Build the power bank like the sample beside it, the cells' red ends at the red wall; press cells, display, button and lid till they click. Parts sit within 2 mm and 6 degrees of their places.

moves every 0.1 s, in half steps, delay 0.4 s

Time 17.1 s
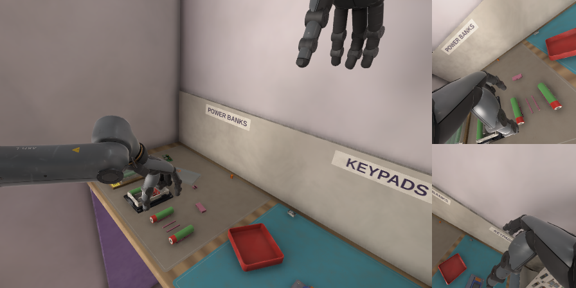C525 R541503342500600500579499562096t517487622i529606624m506607625r482607621e545461240 L470600374499600499437499422052t517500623i528407625m506456575r487460567e376544312

L499512498t500495500i500504500
Lt500495500i500504500
Lt500495500i500504500
L500500500t500496500i500504500
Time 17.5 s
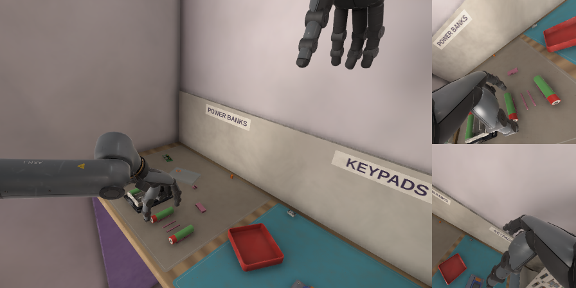C525 R541503342500600500579500562096t517487622i529606624m506607625r482607621e545461240 L470607374499600499437499422047t517496623i528409625m506456575r487460567e378545311

Lt500499500i500501500
Lt500494500i499506500m500500499r500500499
Lt500489500i499511500m500500497r500500497
Lt501487500i499513500
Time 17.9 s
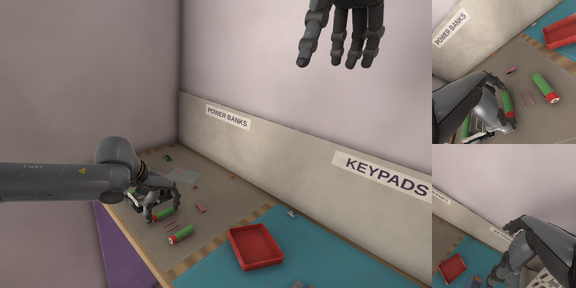C525 R541503342500600500579499562096t517487622i529606624m506607625r482607621e545461240 L470608374499600499437499422041t517492623i527413625m506456575r487460567e378545311

Lt501487499i499513499m500500497r500500497
Li499513499m500500497r500500497
L500498500m500500497r500500497
L500482500t502487499m500500497r500500497
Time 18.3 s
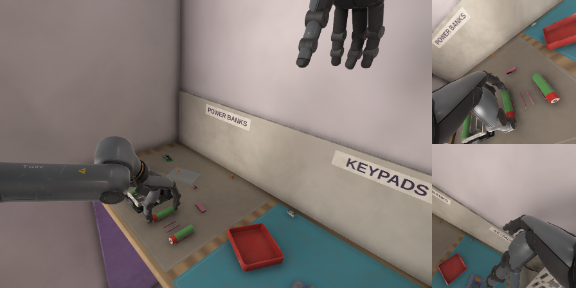C525 R541503342500600500579500562096t517487622i529606624m506607625r482607621e545461240 L470608374499600499437499422039t516491623i527415625m506456573r487460565e378545311

L500462500
L498444501500508500500m500500497r500499497
L495438504500520500500
L493458509500538500500
